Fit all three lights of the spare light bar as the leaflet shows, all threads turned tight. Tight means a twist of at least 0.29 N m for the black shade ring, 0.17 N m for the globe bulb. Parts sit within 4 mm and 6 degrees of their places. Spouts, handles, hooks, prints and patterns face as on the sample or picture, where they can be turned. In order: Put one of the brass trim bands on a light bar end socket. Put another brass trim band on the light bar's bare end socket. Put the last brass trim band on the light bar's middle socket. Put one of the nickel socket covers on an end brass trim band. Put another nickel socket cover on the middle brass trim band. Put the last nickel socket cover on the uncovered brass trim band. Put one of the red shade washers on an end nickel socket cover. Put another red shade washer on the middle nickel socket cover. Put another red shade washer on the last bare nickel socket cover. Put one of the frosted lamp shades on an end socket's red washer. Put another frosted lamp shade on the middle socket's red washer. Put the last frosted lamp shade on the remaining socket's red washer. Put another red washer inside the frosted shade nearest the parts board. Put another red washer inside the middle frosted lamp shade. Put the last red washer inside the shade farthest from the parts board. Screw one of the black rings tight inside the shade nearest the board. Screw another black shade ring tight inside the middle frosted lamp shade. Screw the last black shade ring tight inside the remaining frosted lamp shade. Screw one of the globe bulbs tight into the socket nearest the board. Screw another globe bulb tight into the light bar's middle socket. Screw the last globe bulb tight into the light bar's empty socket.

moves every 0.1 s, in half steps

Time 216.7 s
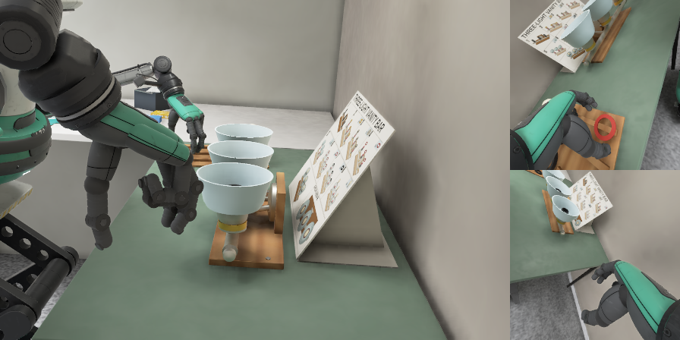C518 R477553373500600500576500565062t514508624i523585625m506585626r490540566l478539560e385539357 L460598614499600500421500562076t515498624i524408625m506407625r490460566l478461560e369571602

hold
L500518500t500495500i500505500m500505500
L498534500
L498542502t500495500i500505500m500505500
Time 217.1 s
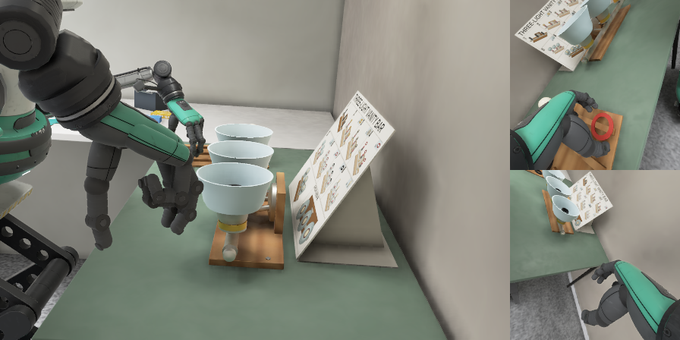C518 R477553373500600500576500565062t514508624i523585625m506585626r490540566l478539560e385539357 L460602614499600500421500562067t516494624i524412625m506412625r490460566l478461560e368571602

L498536502t499495500i500505500m500505500e496512492
L500522500i500505500m500505500
Lt500496500i500505500m500505500
Lt500496500i500505500m500505500
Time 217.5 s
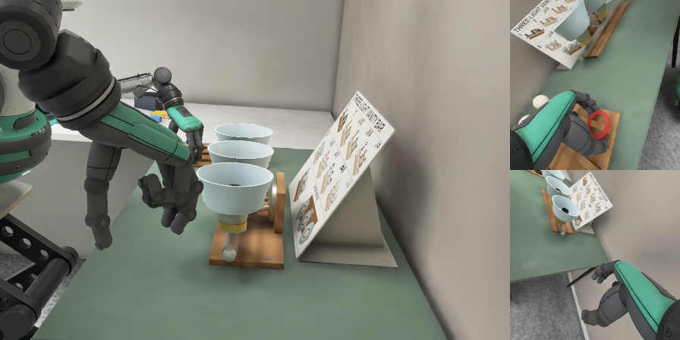C518 R477553373500600500576500565062t514508624i523585625m506585626r490540566l478539560e385539357 L460605614500600500421500562056t515489624i524419625m506417625r490460566l478461560e368573601

Lt500496500i500505500m500505500
Lt500496500i500505500m500505500
Lt500501500i499500500m500505500
Lt500496500i500501500m500501500
Lt501487498i500505499m500504499r500500498l501499498
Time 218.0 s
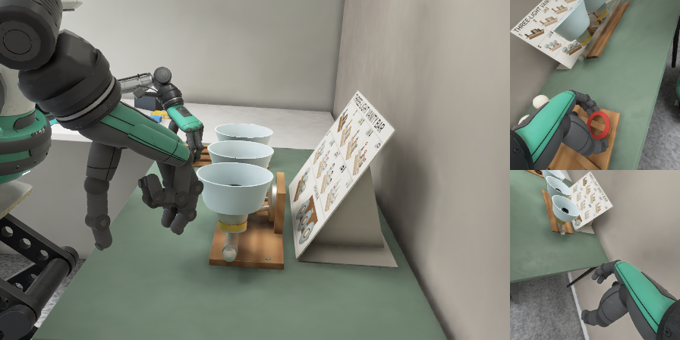C518 R477553373500600500576500565062t514508624i523585625m506585626r490540566l478539560e385539357 L460605614500600500421500562052t515489624i523421625m506422625r490460566l478461560e368573601

L500498500t501478497i499510499m500507498r500500497
L500478500t501478497i499511499m500509498r500500497l501500497
L500452500t501478496i499513498m500512497r500500497l501500497
L500422500t502478496r500500497e513482514
